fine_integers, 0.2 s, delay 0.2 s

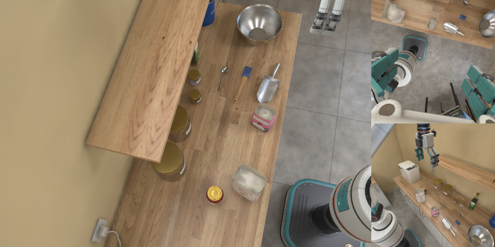R 461 -261 740, 0 0 -100, 0 -100 0, 120. Camera 582 338 1398, 19 -33 -92, -96 -26 -10
46094,-26111,73976,-31412,-7,16,11987

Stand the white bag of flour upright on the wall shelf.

46076,-26159,73136,-31412,-7,16,11987
